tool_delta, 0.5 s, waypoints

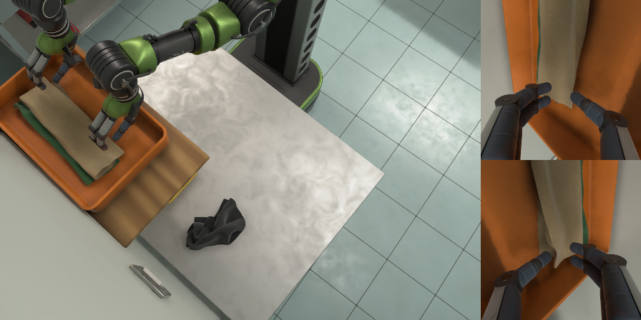R -474 933 484, -45 75 -48, -52 -66 -54, 28, tips 0 -23 146, 12 22 147, -12 22 146. L -311 933 330, -44 75 -48, 52 66 55, 28, tips 0 23 145, 12 -22 147, -12 -22 147. Base. Camera 2141, 0 96 28, 100 0 0

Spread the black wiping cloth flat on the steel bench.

R501540416463503497501t500500500i500500500m500500500 L500460415538497498501t500500500i500501500m500500500 B500500500
